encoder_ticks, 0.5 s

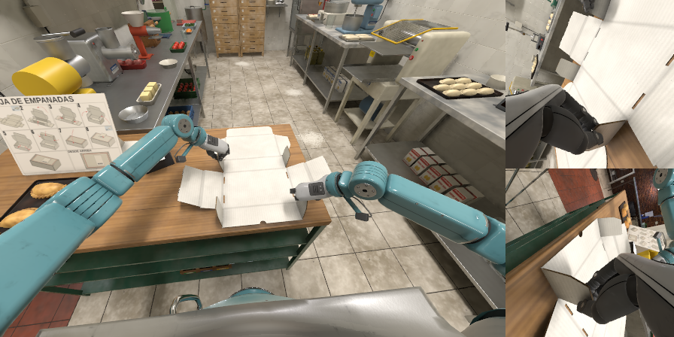R joints 25 58 -42 125 58 -51 -48, 407 -198 68, 48 -8 -87, 4 100 -7, 0, tips 15 39 124, 22 51 124, 4 51 124. L joints 62 17 -54 61 70 -62 -67, 605 86 72, 34 8 -94, -3 100 7, 0, tips 16 -38 124, 22 -50 126, 5 -50 123. Torso joints 386. Base. Camera 118 -7 559, 65 -6 -76, -9 -100 0
2336,2711,1569,3466,2707,1464,1501,0,15,39,124,22,51,124,4,51,124,2748,2240,1438,2746,2847,1341,1282,0,16,-38,124,22,-50,126,5,-50,123,386,0,0,2048

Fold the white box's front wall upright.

2516,2570,1522,3198,2916,1264,1408,0,19,68,110,19,35,116,5,42,120,2749,2236,1436,2737,2847,1341,1277,0,19,-69,110,18,-28,115,5,-45,120,386,0,0,2048
